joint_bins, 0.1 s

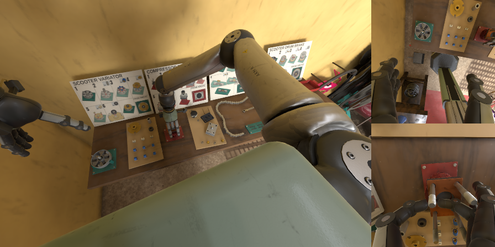R joints 94 17 -124 88 -57 5 -13, 537 -111 86, -1 -1 -100, -99 11 1, 16, tips 0 -18 129, 23 80 144, 0 15 131, -23 80 144. L joints 152 45 -131 126 -73 37 -109, 415 250 421, 0 0 -100, 0 -100 0, 126, tips 0 76 145, 23 -74 147, 0 -74 147, -23 -74 147. Torso joints 866. Base. Head -23 57. Camera 120 -26 740, 50 -21 -84, -39 -92 0

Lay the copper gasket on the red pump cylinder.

130 129 129 130 127 129 129 31 128 128 128 128 127 128 128 128 128 128 128 128 128 128 128 128 128 128 128 255 128 128 128 128 128 128 128 128 128 128 128 128 128 128 128 128 128 128
